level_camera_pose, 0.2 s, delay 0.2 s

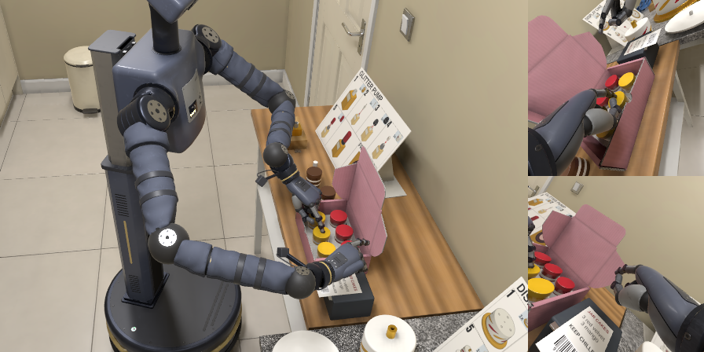R 272 1048 967, 50 77 39, 62 -64 45, 0, tips 33 78 95, 29 110 122, 5 40 64, -10 37 59, -22 38 55. L 172 1128 1209, 14 99 -10, -79 17 58, 0, tips 33 -78 94, 29 -110 121, 5 -40 64, -10 -38 59, -22 -37 54. Base. Camera 1187, 2 62 78, 100 -4 0
R568762492550577539562436545000t500500500i500500500m500500500r500500500l500500500 L543782552514599490421517558000t500500500i500500500m500500500r500500500l500500500 B500500500

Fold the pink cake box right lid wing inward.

R582763491555571545555429544000 L543784553514598490421517558000t500499499
